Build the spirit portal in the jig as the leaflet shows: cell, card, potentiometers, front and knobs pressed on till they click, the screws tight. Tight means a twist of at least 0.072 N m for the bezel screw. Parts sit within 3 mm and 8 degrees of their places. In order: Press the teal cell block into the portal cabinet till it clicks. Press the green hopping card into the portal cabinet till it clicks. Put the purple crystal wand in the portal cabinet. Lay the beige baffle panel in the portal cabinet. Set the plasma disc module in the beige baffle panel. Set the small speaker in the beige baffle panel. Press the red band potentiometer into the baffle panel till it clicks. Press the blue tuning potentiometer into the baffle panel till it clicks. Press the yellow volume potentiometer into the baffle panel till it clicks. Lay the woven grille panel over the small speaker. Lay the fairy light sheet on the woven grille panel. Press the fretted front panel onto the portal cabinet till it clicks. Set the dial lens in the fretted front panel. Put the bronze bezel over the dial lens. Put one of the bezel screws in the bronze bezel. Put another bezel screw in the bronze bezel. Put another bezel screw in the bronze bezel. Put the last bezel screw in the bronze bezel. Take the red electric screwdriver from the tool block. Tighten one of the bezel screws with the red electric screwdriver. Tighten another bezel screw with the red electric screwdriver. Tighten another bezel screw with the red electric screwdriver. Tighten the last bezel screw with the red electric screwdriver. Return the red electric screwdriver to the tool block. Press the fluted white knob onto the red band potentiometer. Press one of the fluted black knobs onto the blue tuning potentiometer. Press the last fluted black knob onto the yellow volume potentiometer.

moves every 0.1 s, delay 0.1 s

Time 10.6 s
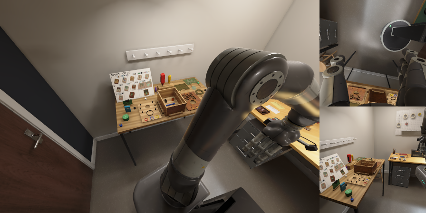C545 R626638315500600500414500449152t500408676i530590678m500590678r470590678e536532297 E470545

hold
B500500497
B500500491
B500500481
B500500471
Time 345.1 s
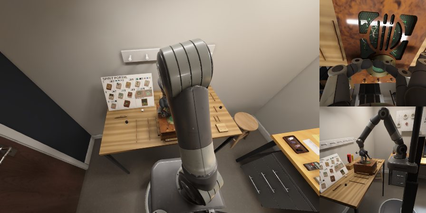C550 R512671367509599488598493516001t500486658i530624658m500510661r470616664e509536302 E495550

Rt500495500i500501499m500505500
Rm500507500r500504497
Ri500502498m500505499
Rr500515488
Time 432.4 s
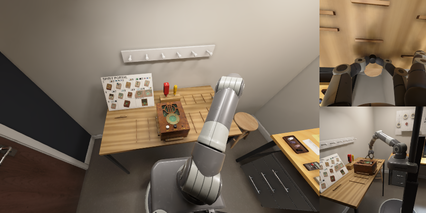C550 R638702414512599506484496599013t500481675i530615665m500517676r470616664e574586344 E495550

Rr500492505
Ri500499500r500492505
Rr500492505
Ri500509494r500517487
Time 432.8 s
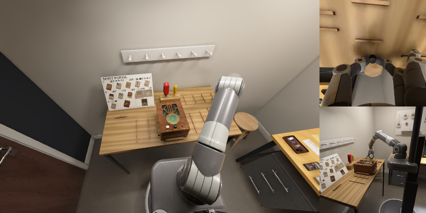C550 R638702414512599506484496599013t500481674i530605672m500517677r470606671e574586344 E495550

Ri500509494r500521484
hold
Ri500509493
Ri500509493
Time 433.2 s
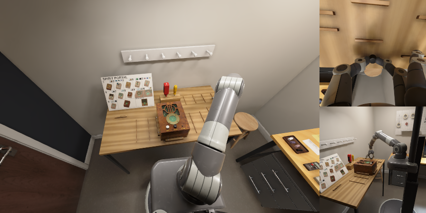C550 R638702414512599506484496599013t500481674i530611668m500517677r470624657e574586344 E495550

Ri500509493
Ri500509493
hold
hold
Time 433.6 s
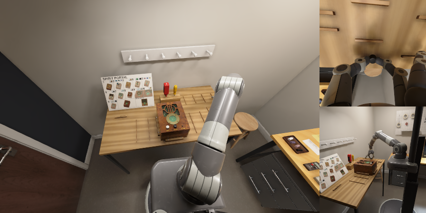C550 R638702414512599506484496599013t500481674i530619662m500517677r470626656e574586344 E495550

hold
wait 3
R500490500
R500479500
R498468498500501500500
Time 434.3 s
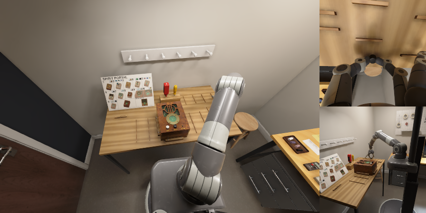C550 R638699414512599506484496599013t500481674i530621661m500517677r470626656e574585343 E495550

R493463495e487476494
R479463487499504500500
R464468477499508500500
R455474470499510500500
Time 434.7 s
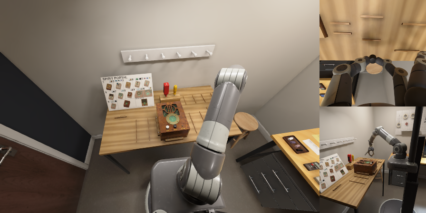C550 R632684410513599505488496599013t500481674i530621661m500517677r470626656e567574340 E495550

R450479467499511500500
R449484466499512500500
R448486467499512501500
R447486466499512501500
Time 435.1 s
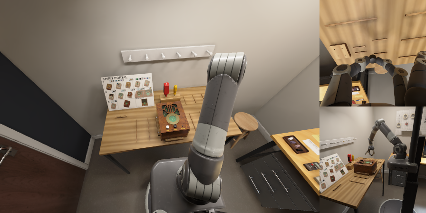C550 R611675396514599504505496600013t500481674i530621661m500517677r470626656e551554331 E495550

R448486465498512500500
R448487466498511500500
R448488467499511501500
R448488466499512501500
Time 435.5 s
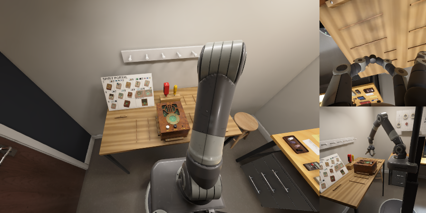C550 R588669381514599501522496598013t500481674i530621661m500517676r470626656e536541317 E495550

R448488465498512501500
R447489466498512500500
R448489466498512500500
R449490467499511501500
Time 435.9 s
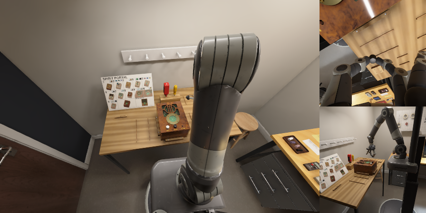C550 R565664366514599498539496592013t500481674i530621661m500517677r470626656e527532300 E495550

R452491468499510501500
R457493471498510500500
R462496476498509500500
R469501480499507501500
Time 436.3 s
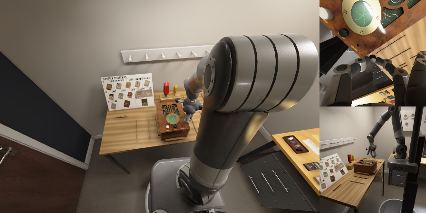C550 R545660353513599495553497585013t500481674i530621661m500517677r470626656e528527283 E495550

R476506484499505501500
R485509490499503500500
R493510497
R498507499
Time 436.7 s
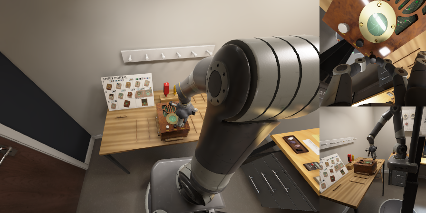C550 R536663347513599494558497581013t500481674i530621661m500517677r470626656e528526279 E495550

R500503500500501501500
hold
hold
R500499500
